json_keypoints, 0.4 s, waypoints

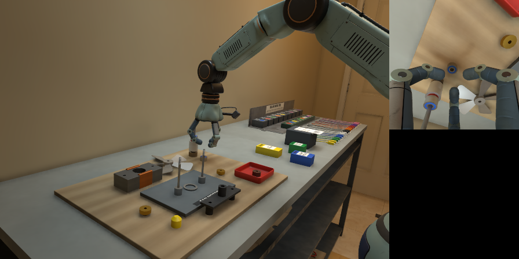R 584 -84 71, -1 0 -100, -4 100 0, 34, tips 0 -26 132, 22 12 133, -21 12 132. Base. Camera 44 697 353, 59 -77 -24, -78 -62 7
{"arm": {"points": [584.7, -84.3, 191.1, 584.9, -111.4, 71.1, 582.7, -57.5, 71.1], "thumb": [0.0, -25.5, 132.4], "index": [21.5, 12.3, 132.8], "middle": [-21.2, 12.5, 132.3]}, "base": [0.0, 0.0, 0.000]}

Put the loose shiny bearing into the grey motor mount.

{"arm": {"points": [594.7, -83.9, 187.1, 598.4, -110.7, 67.1, 589.2, -57.6, 67.1], "thumb": [0.0, -25.1, 133.2], "index": [21.6, 12.3, 132.8], "middle": [-21.4, 12.7, 133.2]}, "base": [-0.3, 0.1, 0.000]}
